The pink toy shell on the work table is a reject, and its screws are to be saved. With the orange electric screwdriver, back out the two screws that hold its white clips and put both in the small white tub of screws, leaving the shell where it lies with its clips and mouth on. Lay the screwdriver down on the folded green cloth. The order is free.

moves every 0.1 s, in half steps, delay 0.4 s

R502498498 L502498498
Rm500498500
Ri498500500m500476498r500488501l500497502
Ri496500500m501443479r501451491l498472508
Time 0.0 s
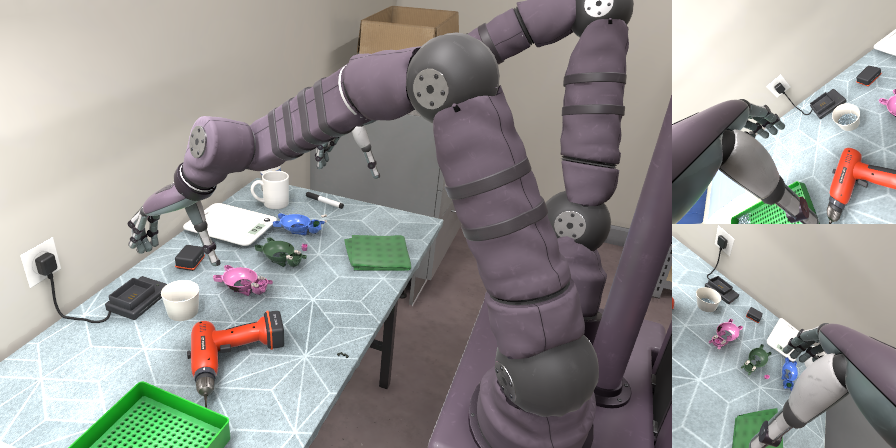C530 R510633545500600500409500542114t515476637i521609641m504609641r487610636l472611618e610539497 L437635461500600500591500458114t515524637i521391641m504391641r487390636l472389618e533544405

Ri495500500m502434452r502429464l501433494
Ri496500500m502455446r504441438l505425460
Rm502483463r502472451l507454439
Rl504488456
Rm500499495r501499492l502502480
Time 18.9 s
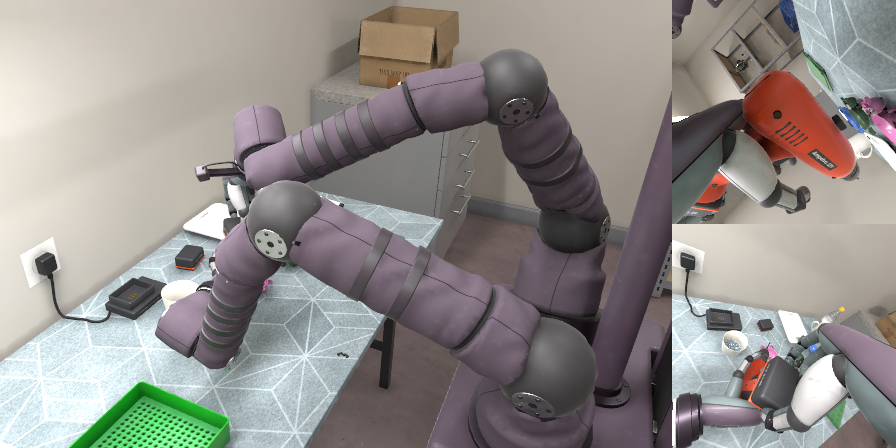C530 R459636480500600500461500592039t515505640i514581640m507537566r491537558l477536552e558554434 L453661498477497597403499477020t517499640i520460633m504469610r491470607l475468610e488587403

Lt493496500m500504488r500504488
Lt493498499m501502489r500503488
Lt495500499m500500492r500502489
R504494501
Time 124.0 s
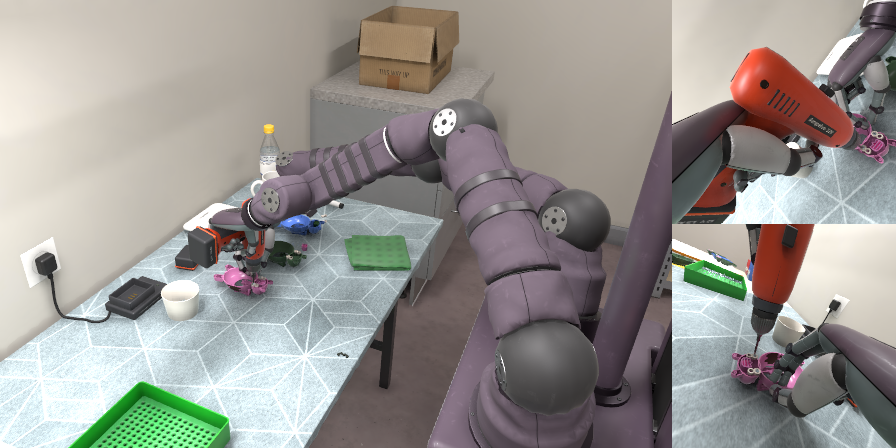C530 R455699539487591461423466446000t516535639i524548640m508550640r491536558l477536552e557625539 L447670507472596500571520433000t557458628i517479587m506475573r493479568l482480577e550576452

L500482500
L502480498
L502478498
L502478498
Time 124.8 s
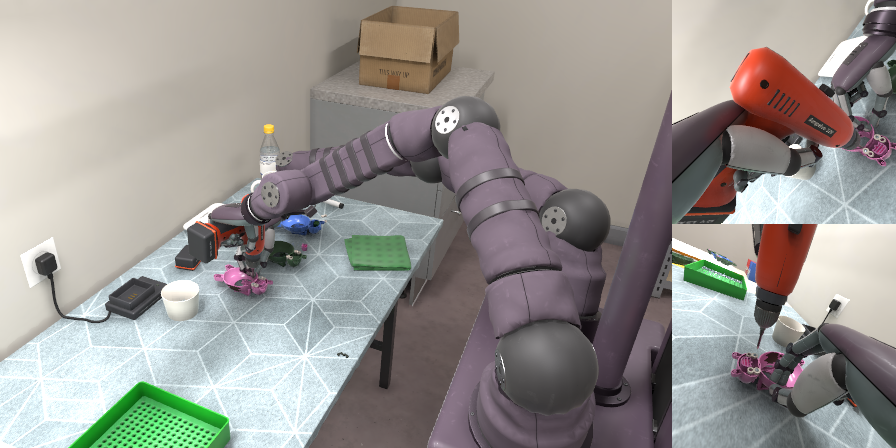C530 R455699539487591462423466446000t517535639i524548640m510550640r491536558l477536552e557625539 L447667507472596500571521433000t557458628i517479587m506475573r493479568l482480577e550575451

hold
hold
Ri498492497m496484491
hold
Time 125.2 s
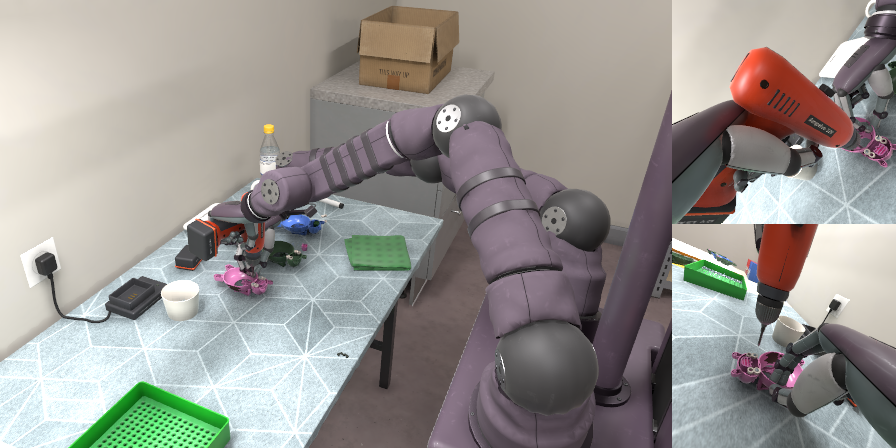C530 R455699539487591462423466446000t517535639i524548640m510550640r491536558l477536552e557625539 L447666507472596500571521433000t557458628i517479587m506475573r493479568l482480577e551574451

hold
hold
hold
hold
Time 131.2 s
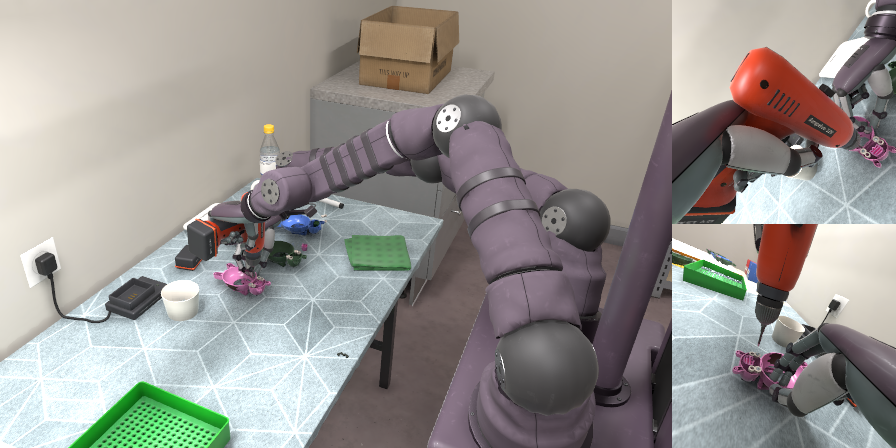C530 R455699539486591461423466447000t516535639i524550641m506550640r491536558l477536552e557625539 L447666507472596500571521433000t557458628i517479587m506475573r493479568l482480577e551574451

hold
Ri497489495m499487493
hold
hold
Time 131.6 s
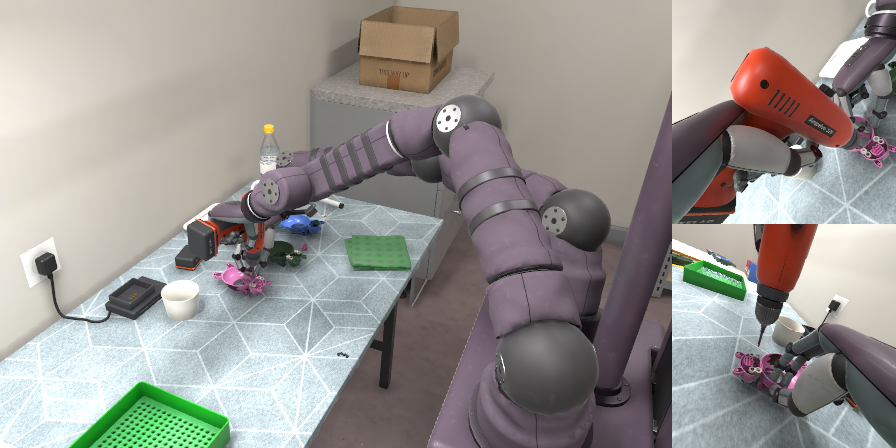C530 R455699539486591461423466447000t515535639i524550641m506550640r491536558l477536552e557625539 L447666507472596500571521433000t557458628i517479587m506475573r493479568l482480577e551574451

hold
hold
hold
hold
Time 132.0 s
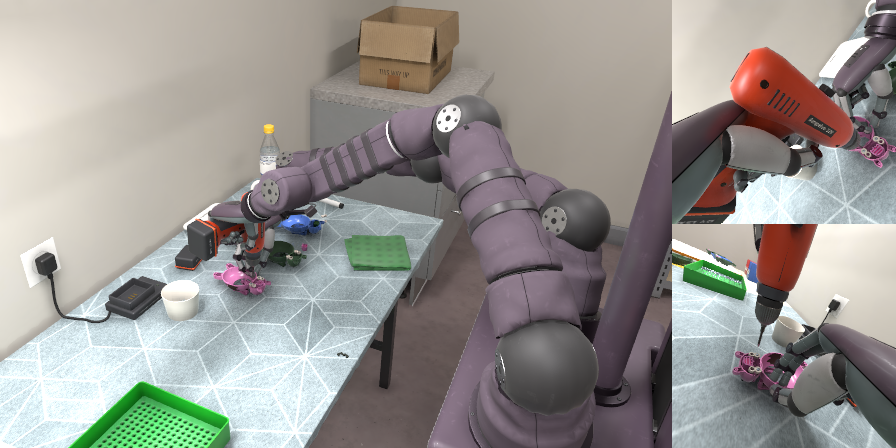C530 R455699539486591461423466447000t516536639i524550641m507550640r491536558l477536552e557625539 L447666507472596500571521433000t557458628i517479587m506475573r493479568l482480577e551574451

hold
hold
hold
hold
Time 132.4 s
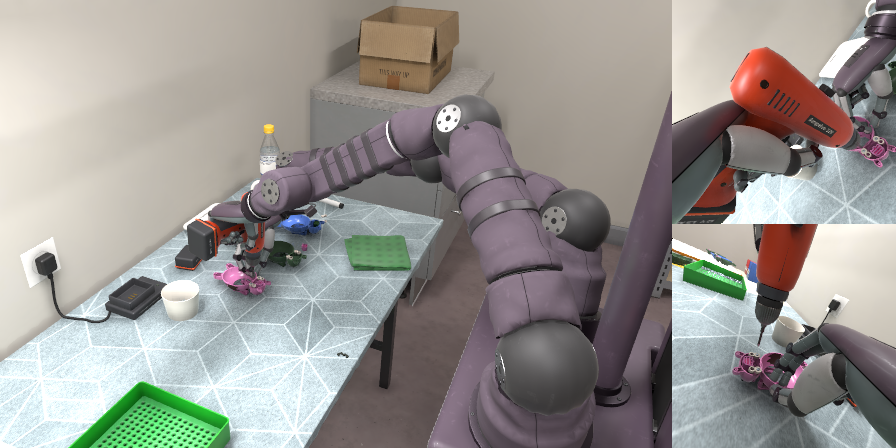C530 R455699539486591461423466447000t516536639i524550641m507550640r491536558l477536552e557625539 L447666507472596500571521433000t557458628i517479587m506475573r493479568l482480577e551574451

hold
hold
Li500500506m500496497
Li501497509
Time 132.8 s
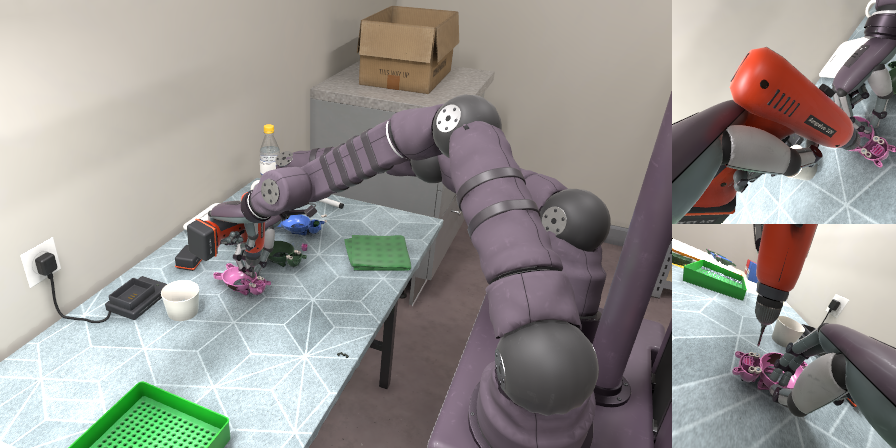C530 R455699539486591461423466447000t516536639i524550641m507550640r491536558l477536552e557625539 L447666507472596500571521433000t557458628i517479587m506475573r493479568l482480577e551574451

Li501495511r498496497
Li501494511m499496497
Li500496509m498496497
Li499502504
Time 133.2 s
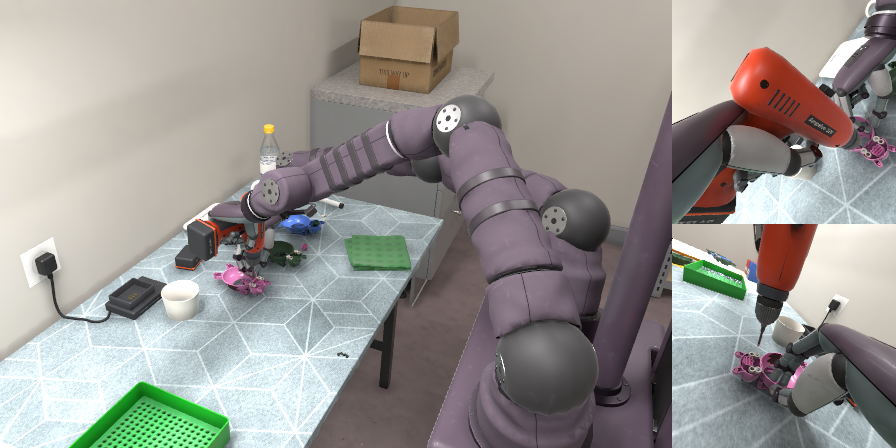C530 R455699539486591462423466447000t516536639i524550641m507550640r491536558l477536552e557624539 L447666507472596500571521433000t557458628i517479591m506475573r493479568l482480577e551574451

Li499505501m498496497
hold
hold
hold
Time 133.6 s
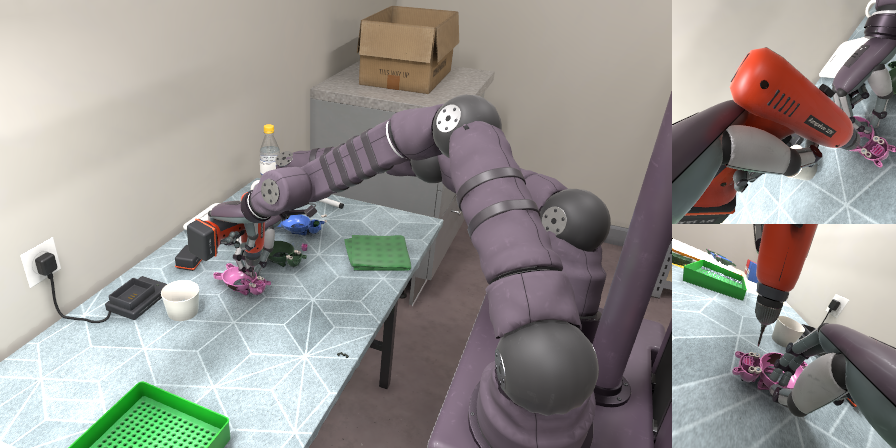C530 R455699539486591462423466447000t516536639i524550641m507550640r491536558l477536552e557624539 L447666507472596500571521433000t556458628i518472604m505475573r492479568l481480578e551574451

L502494498500498498500
L500494500
L498496502497500496500
L495496505496500497500
L493498507493500495500
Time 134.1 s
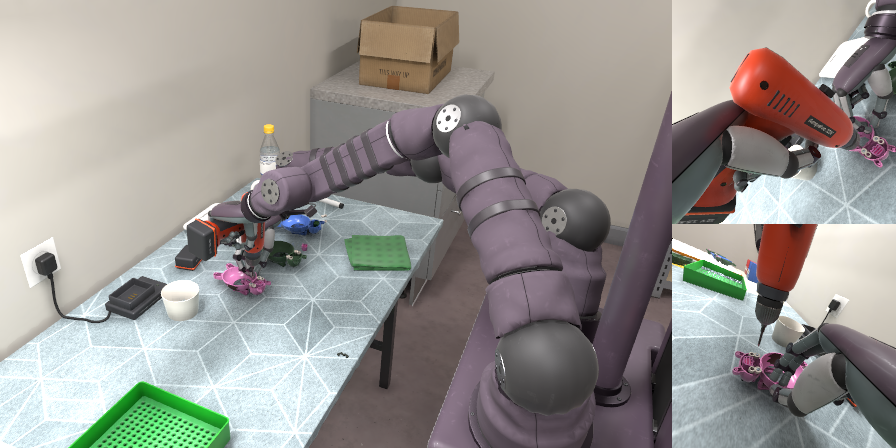C530 R455699539486591462423466447000t516536639i524550641m507550640r491536558l477536552e557624539 L447666507472596500571521433000t556457629i517478604m505475573r492478568l481480578e551574451

L493500507493500495500
L493500507493500495500
L493498507493500495500
L495498505
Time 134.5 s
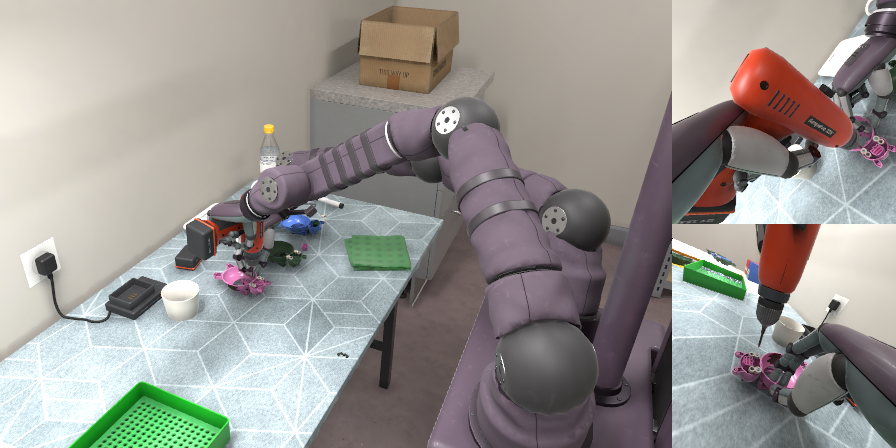C530 R455699539486591462423466447000t516536639i524550641m507550640r491536558l477536552e557625539 L447666507473596498572518433000t556457629i517478604m505475573r492478568l481480578e550575451

L497496504
L498496500500500498500
hold
L500494498
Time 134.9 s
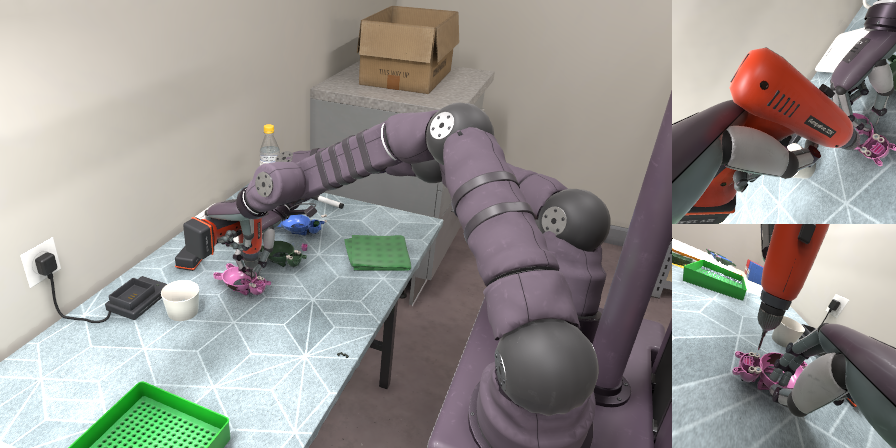C530 R455699539486591462423466447000t516536639i524550641m507550640r491536558l477536552e557624539 L445667509476597494572514432000t556457629i517478604m505475573r492478568l481480578e549578453

hold
hold
hold
Rt501523491i497488494m498488494 L502496498
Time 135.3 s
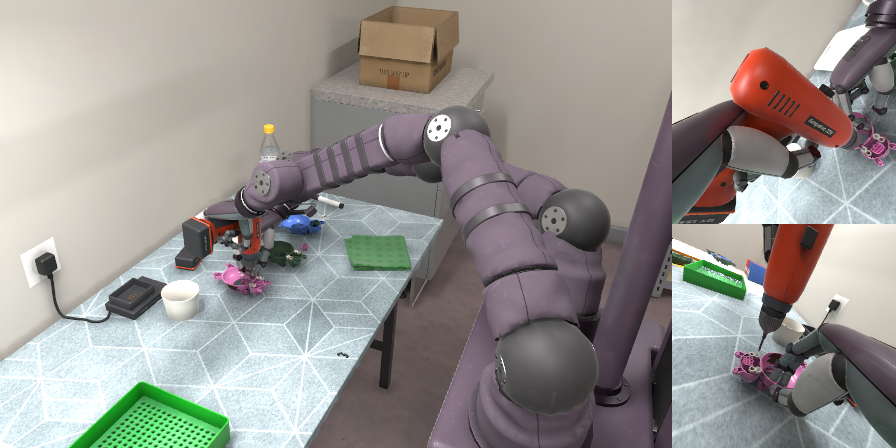C530 R455699539486591462423466447000t516536639i524550641m507550640r491536558l477536552e557624539 L445667509476597493572512432000t556457629i517478604m505475573r492478568l481480578e548579453

L502500498
L502502498
L502502498
L502500498
L502500498
hold
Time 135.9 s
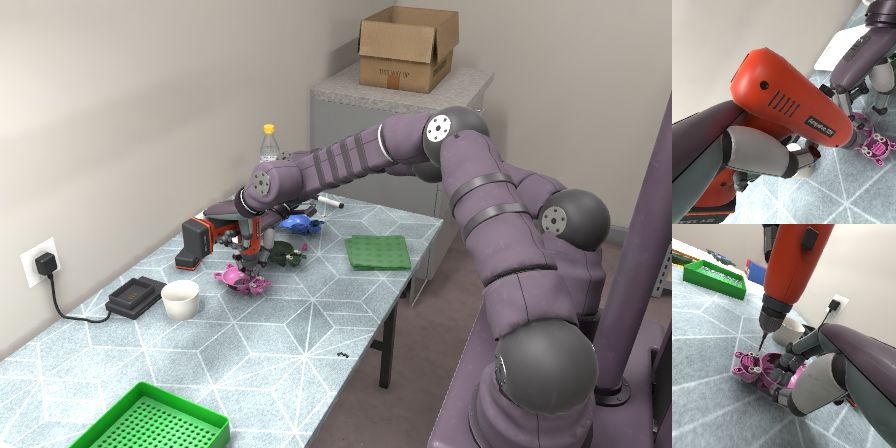C530 R455699539486591462423466447000t516535639i524550641m506550640r491536558l477536552e557624539 L445668509476597493572512432000t556457629i517478604m505475573r492478568l481480578e548579453

L501498496
hold
hold
hold
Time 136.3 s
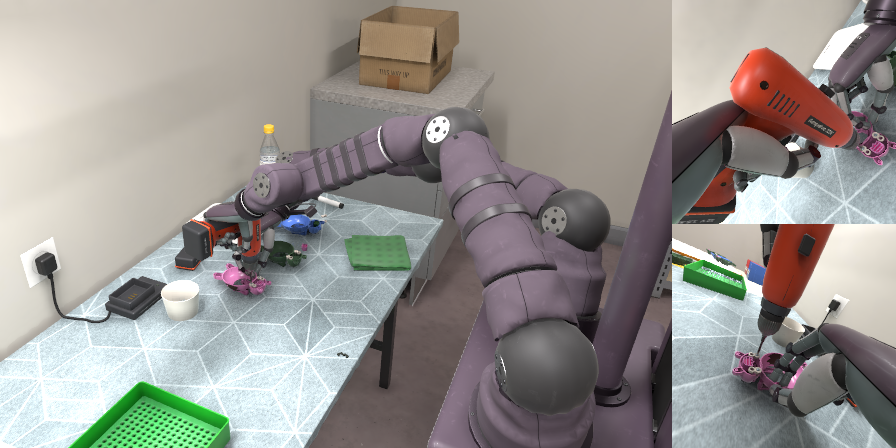C530 R455699539486591462423466447000t516535639i524550641m506550640r491536558l477536552e557624539 L445669509476597493572512432000t556457629i517478604m505475573r492478568l481480578e548580453

hold
hold
hold
hold
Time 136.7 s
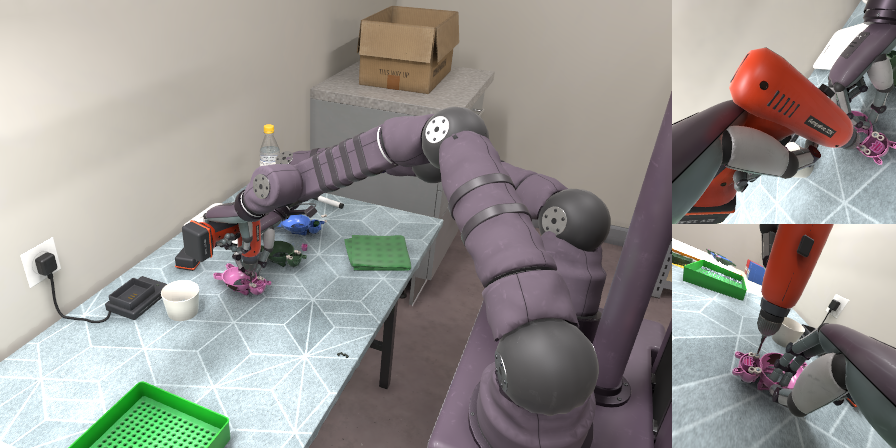C530 R455699539486591462423466447000t516535639i524550641m506550640r491536558l477536552e557625539 L445669509477597493572513432000t556457629i517478604m505475573r492478568l481480578e547579453

L502492498
L502488500
L500486500
hold
L500488498
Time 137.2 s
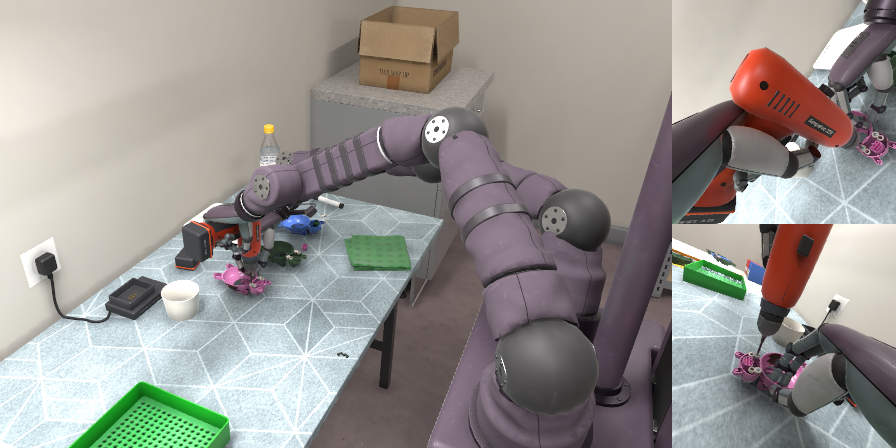C530 R455699539486591462423466447000t516535639i524550641m506550640r491536558l477536552e557625539 L445669509477597493572513432000t556457629i517478604m505475573r492478568l481480578e547579453

L502490498500500500500
hold
L502492498
Lt515491489i500500494m501496496r500497496
